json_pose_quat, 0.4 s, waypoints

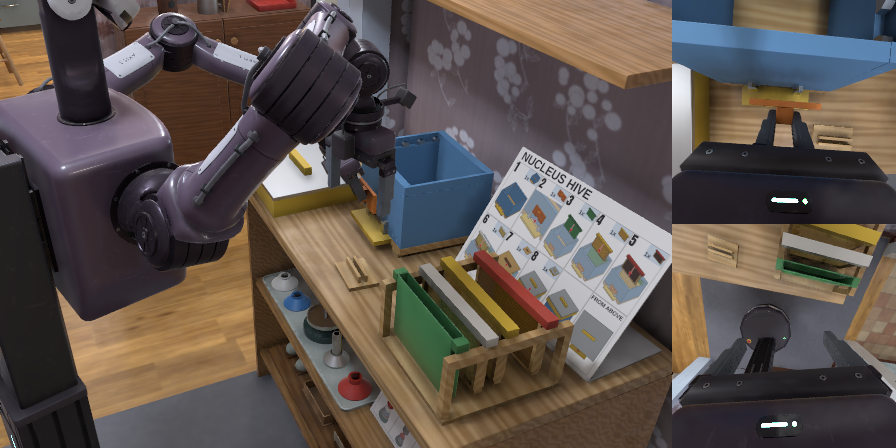R 384 -223 365, 0 0 -100, 0 -100 0, 110. L 663 80 136, 39 -14 -91, -34 -94 0, 21. Base. Camera -257 -927 900, 55 65 -53, 77 -64 1
{"right": {"position": [0.384, -0.223, 0.365], "rotation": [0.000, -1.000, 0.000, 0.001], "gripper": 0.110}, "left": {"position": [0.663, 0.080, 0.136], "rotation": [0.037, 0.962, -0.171, 0.208], "gripper": 0.021}, "base": [0.000, 0.000, 0.000]}

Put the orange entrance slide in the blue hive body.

{"left": {"position": [0.680, 0.094, 0.143], "rotation": [0.036, 0.963, -0.168, 0.207], "gripper": 0.000}}
